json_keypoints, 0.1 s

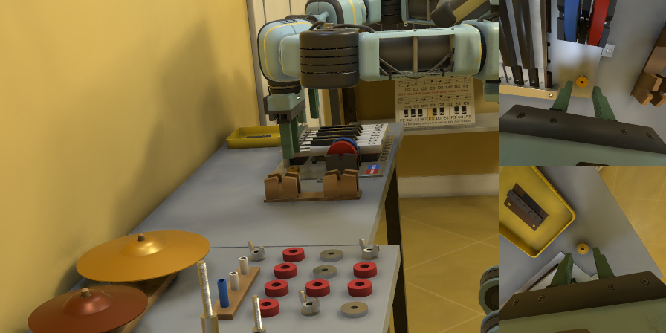R 543 -205 49, 1 0 -100, -48 -88 0, 38. L 516 131 53, 1 1 -100, 7 100 1, 38. Base. Camera 146 1732 468, 27 -93 -26, -96 -25 -11
{"right": {"points": [542.2, -204.2, 168.7, 556.7, -179.3, 48.7, 529.2, -229.9, 48.7]}, "left": {"points": [514.8, 130.8, 173.0, 517.9, 160.2, 53.2, 514.1, 102.8, 52.8]}, "base": [0.0, 0.0, 0.000]}

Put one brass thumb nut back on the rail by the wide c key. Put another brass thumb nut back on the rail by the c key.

{"right": {"points": [542.2, -203.0, 151.1, 556.7, -178.2, 31.1, 529.1, -228.7, 31.1]}, "left": {"points": [515.4, 130.2, 155.1, 518.3, 159.6, 35.3, 514.4, 102.1, 34.9]}}
